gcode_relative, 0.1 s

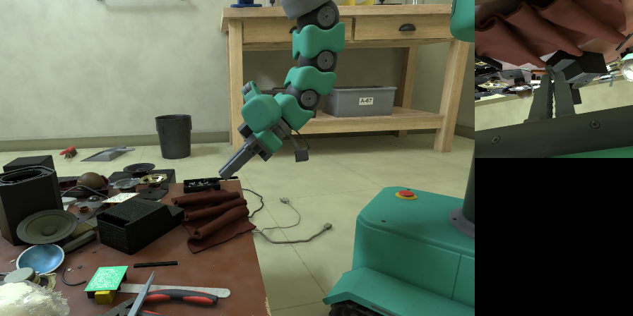R 454 312 92, 48 55 -68, -75 66 0, 5. Camera 57 726 286, 64 -72 -28, -76 -65 -3

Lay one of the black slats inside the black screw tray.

G91 G1 X18.9 Y-15.5 Z-1.9 A0.1 B-0.3 C0.6 S0.0
